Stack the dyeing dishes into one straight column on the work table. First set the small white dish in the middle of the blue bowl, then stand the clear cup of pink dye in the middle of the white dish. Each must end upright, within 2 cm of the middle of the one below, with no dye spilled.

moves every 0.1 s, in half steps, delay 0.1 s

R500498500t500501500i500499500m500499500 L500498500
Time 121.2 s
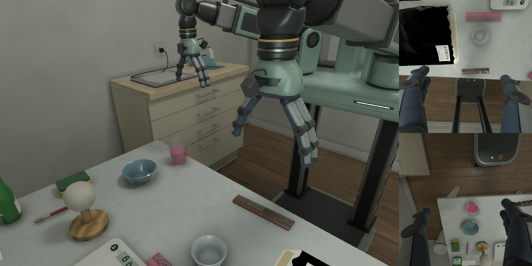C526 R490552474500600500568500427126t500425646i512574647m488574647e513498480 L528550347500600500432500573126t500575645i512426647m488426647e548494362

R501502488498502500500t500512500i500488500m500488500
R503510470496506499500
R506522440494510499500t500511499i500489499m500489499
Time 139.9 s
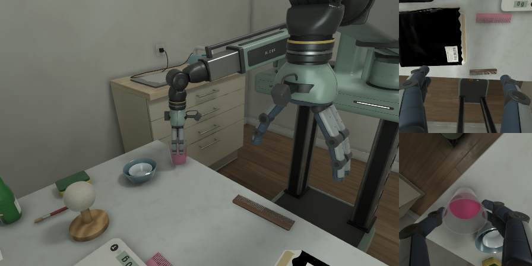C526 R475606448493600500505500400063t500458646i512538647m488539647e502540459 L536550337500600500432500573126t500575645i512426647m488426647e555494354

Ri500490499
Rt500514498i500488499m500488499
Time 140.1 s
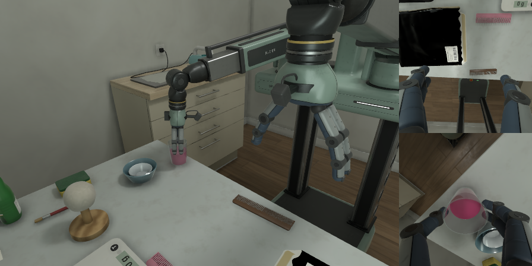C526 R475606448493600500505500400062t500460645i512538647m488539647e502540459 L536550337500600500432500573126t500575645i512426647m488426647e555494354

Rt500514498m500488498
hold
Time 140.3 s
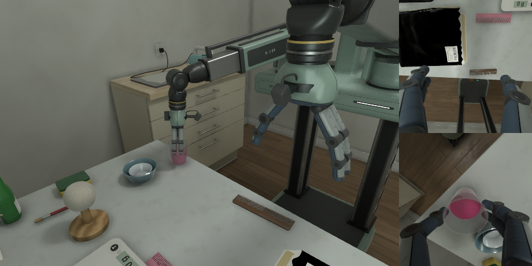C526 R475606448493600500505500400061t500460645i512537647m488538647e502540459 L536550337500600500432500573126t500575645i512426647m488426647e555494354

Ri500489498
hold
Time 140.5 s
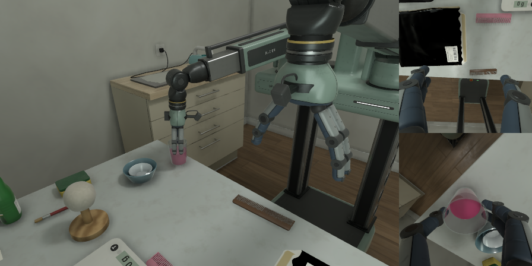C526 R475606448493600500505500400061t500460645i512537647m488538647e502540459 L536550337500600500432500573126t500575645i512426647m488426647e555494354

hold
R500482498
R497466495
R484444488
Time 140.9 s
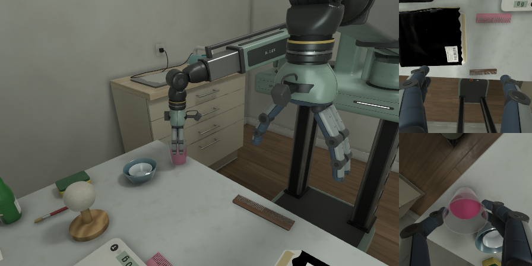C526 R475605448493600500505500400061t500460645i512537647m488538647e501539459 L536550337500600500432500573126t500575645i512426647m488426647e555494354

R470434479
R449436463
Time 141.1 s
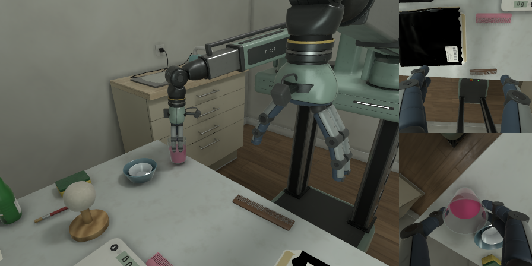C526 R473600447493600500505500400061t500460645i512537647m488538647e500535458 L536550337500600500432500573126t500575645i512426647m488426647e555494354

R430446449
R415464435
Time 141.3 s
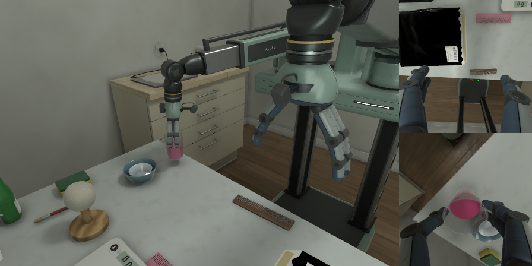C526 R469595444493600500505500400061t500460645i512537647m488538647e495531454 L536550337500600500432500573126t500575645i512426647m488426647e555494354

R406478429
R406492429
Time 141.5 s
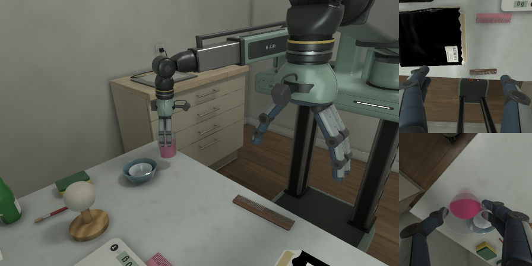C526 R462593439493600500505500400061t500460645i512537647m488538647e487530449 L536550337500600500432500573126t500575645i512426647m488426647e555494354

R409498433498502500500
R423500443
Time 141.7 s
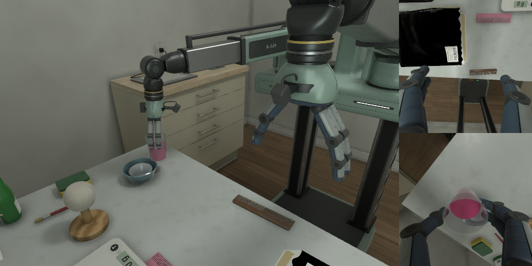C526 R455592433493600500505500400061t500460645i512537647m488538647e479530443 L536550337500600500432500573126t500575645i512426647m488426647e555494354

R441498455
R460498468500500500500
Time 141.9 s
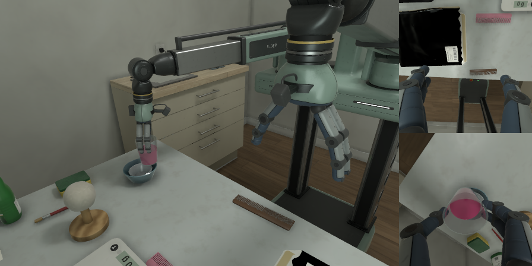C526 R448593428494600499505500400061t500460645i512537647m488538647e473530439 L536550337500600500432500573126t500575645i512426647m488426647e555494354

R476496480
R488498491
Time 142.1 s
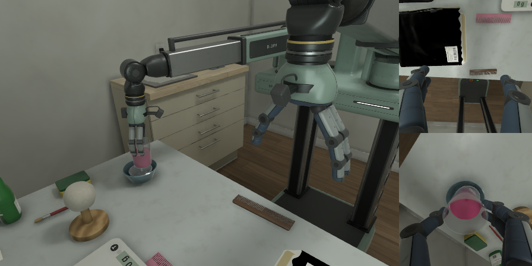C526 R445593425494600499505500400061t500460645i512537647m488538647e470530437 L536550337500600500432500573126t500575645i512426647m488426647e555494354

hold
hold
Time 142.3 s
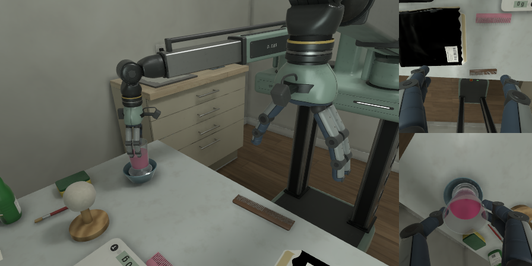C526 R444593425494600500505500400061t500460645i512537647m488538647e470530437 L536550337500600500432500573126t500575645i512426647m488426647e555494354

R500496500
hold
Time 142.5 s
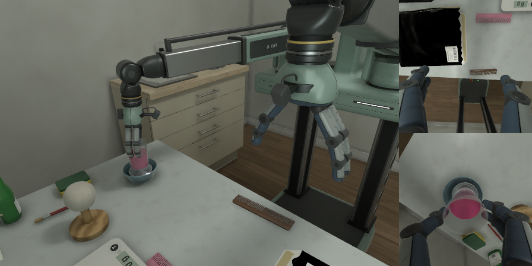C526 R444593425494600500505500400061t500460645i512537647m488538647e470530437 L536550337500600500432500573126t500575645i512426647m488426647e555494354

hold
hold
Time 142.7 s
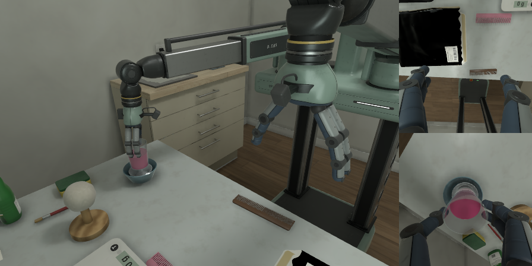C526 R444593425494600500505500400061t500460645i512537647m488538647e470530437 L536550337500600500432500573126t500575645i512426647m488426647e555494354

R502512500
R502526500
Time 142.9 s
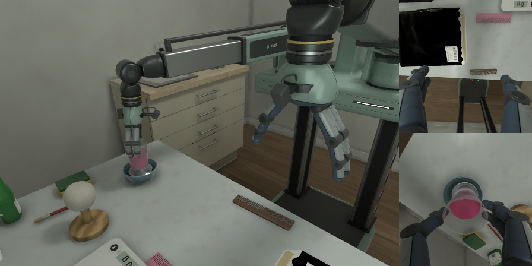C526 R444593425494600500505500400061t500460645i512537647m488538647e470530437 L536550337500600500432500573126t500575645i512426647m488426647e555494354

R501540502
R501542502500500502500
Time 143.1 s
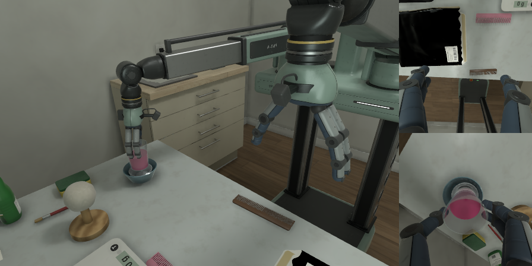C526 R444595425494600500505500400061t500460645i512537647m488538647e470533437 L536550337500600500432500573126t500575645i512426647m488426647e555494354

R501536502
R502524500
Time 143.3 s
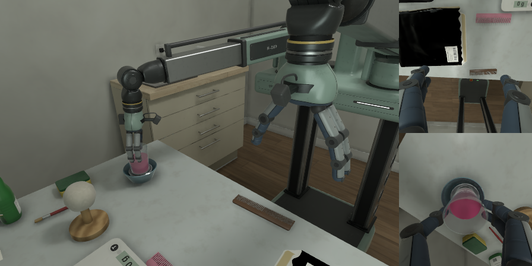C526 R444599425493600499505500400061t500460645i512537647m488538647e470536437 L536550337500600500432500573126t500575645i512426647m488426647e555494354

R500512500
hold
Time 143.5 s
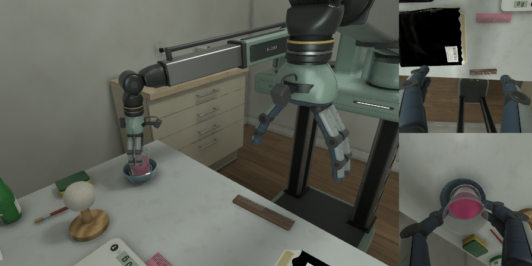C526 R444601425493600499505500400061t500460645i512537647m488538647e470538437 L536550337500600500432500573126t500575645i512426647m488426647e555494354

R500500500
hold
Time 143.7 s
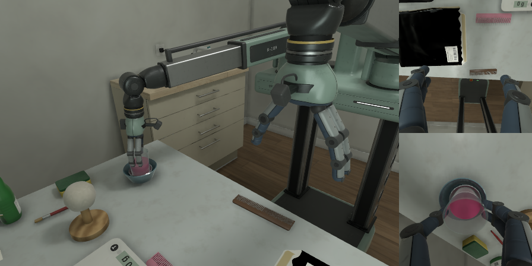C526 R444602425493600499505500400061t500460645i512537647m488538647e470538437 L536550337500600500432500573126t500575645i512426647m488426647e555494354

hold
R502498500t500507499i500494499m500494499
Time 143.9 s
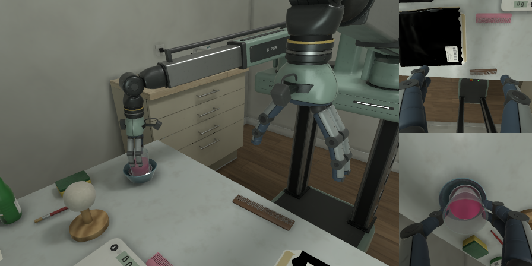C526 R444602425493600499505500400061t500460645i512537647m488538647e470538437 L536550337500600500432500573126t500575645i512426647m488426647e555494354

Rt500500501i500500501m500500501
Rt500498500i500502500m500502500
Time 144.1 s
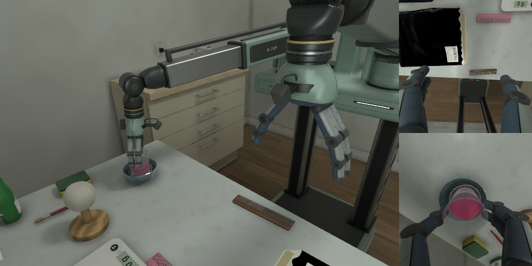C526 R444602425493600499505500400062t500459645i512538647m488539647e470538437 L536550337500600500432500573126t500575645i512426647m488426647e555494354

Rt500496500i500504500m500504500
Rt500490499i500511499m500510499
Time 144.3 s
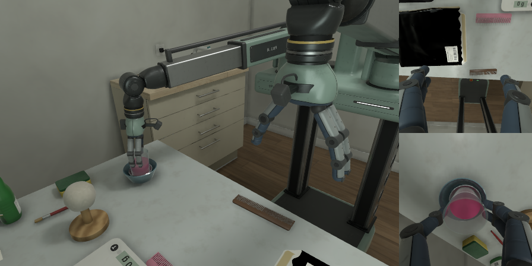C526 R444602425493600499505500400065t500458646i512539647m488540647e470538437 L536550337500600500432500573126t500575645i512426647m488426647e555494354

Rt500489500i500513500m500512500
Rt500493500i500509500m500508500
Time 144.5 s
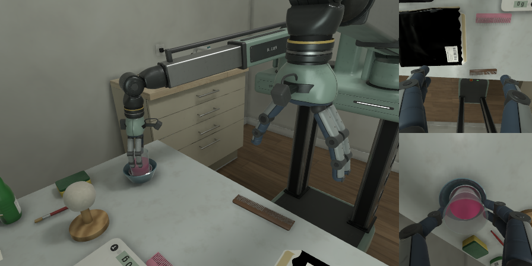C526 R444602425493600499505500400076t500452645i512545647m488545647e470538437 L536550337500600500432500573126t500575645i512426647m488426647e555494354

hold
hold
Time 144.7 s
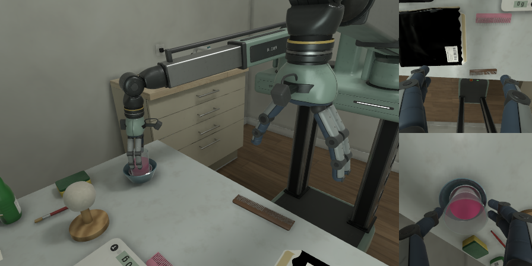C526 R444602425493600499505500400086t500448646i512551647m488551647e470538437 L536550337500600500432500573126t500575645i512426647m488426647e555494354

hold
R500488500
R500472500
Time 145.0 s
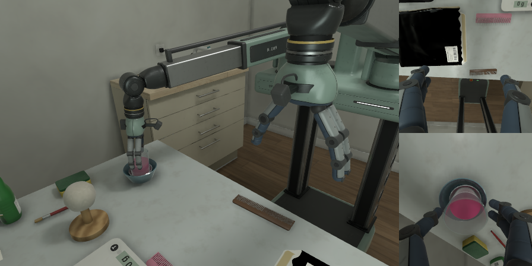C526 R444602425493600499505500400086t500448646i512551647m488551647e470538437 L536550337500600500432500573126t500575645i512426647m488426647e555494354

R502444500
R504416501
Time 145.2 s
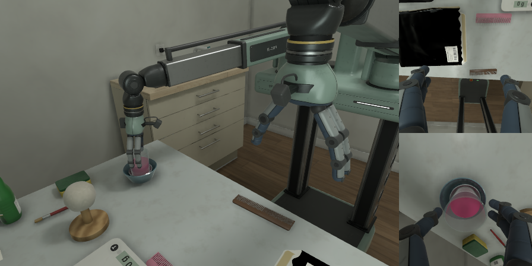C526 R444599425493600499505500400086t500448646i512551647m488551647e470535437 L536550337500600500432500573126t500575645i512426647m488426647e555494354

R511394505
R526384512
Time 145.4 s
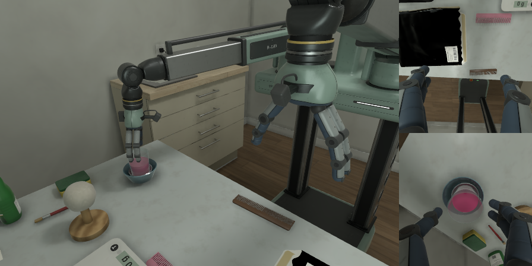C526 R444591425493600499505500400086t500448646i512551647m488551647e471528437 L536550337500600500432500573126t500575645i512426647m488426647e555494354

R544388523
R562402533
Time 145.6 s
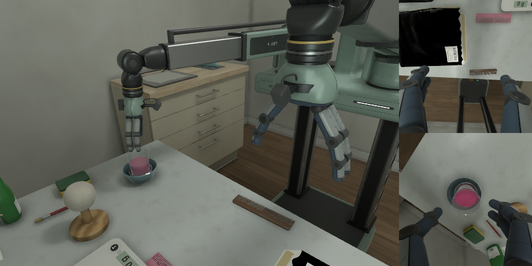C526 R447581426493600499505500400086t500448646i512551647m488551647e474520439 L536550337500600500432500573126t500575645i512426647m488426647e555494354

R568424534
R562446533
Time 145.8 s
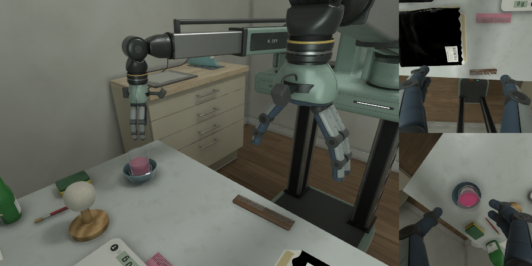C526 R452574429492600499505499400086t500448646i512551647m488551647e479515442 L536550337500600500432500573126t500575645i512426647m488426647e555494354

R548464524
R531476516
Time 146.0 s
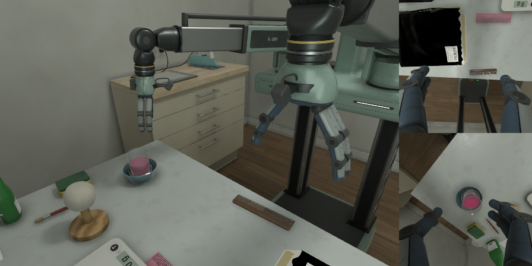C526 R457571432492600499505499400086t500448646i512551647m488551647e484512444 L536550337500600500432500573126t500575645i512426647m488426647e555494354

R518486510
hold
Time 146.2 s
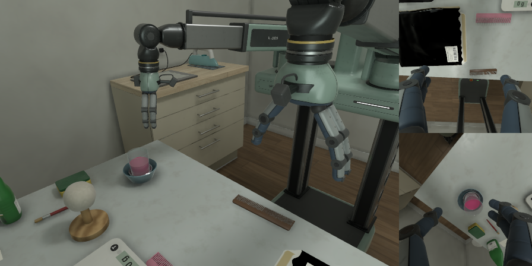C526 R459570433493600499505500400086t500448646i512551647m488551647e485511445 L536550337500600500432500573126t500575645i512426647m488426647e555494354

R503496503
R502498500
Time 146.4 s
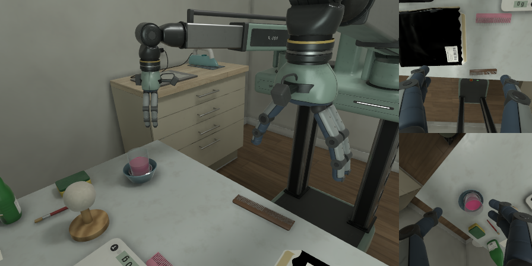C526 R459569433493600499505500400086t500448646i512551647m488551647e486511445 L536550337500600500432500573126t500575645i512426647m488426647e555494354

hold
hold
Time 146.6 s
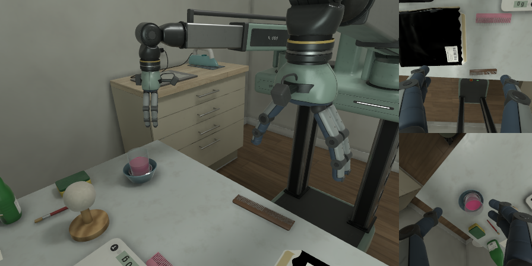C526 R459569433493600499505500400086t500448646i512551647m488551647e486511445 L536550337500600500432500573126t500575645i512426647m488426647e555494354

hold
hold
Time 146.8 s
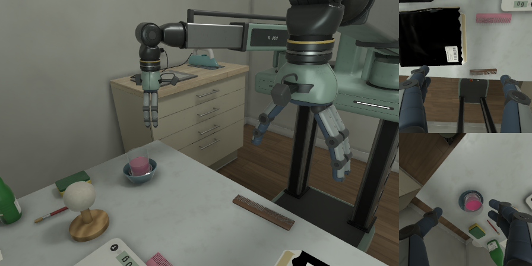C526 R459569433493600499505500400086t500448646i512551647m488551647e486511445 L536550337500600500432500573126t500575645i512426647m488426647e555494354

hold
hold
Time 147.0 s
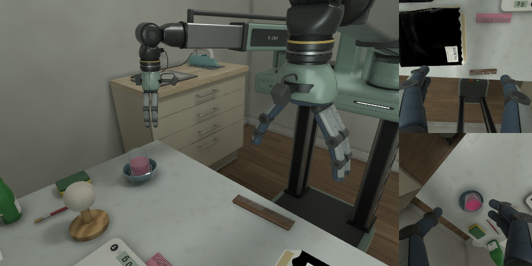C526 R459569433493600499505500400086t500448646i512551647m488551647e486511445 L536550337500600500432500573126t500575645i512426647m488426647e555494354

done
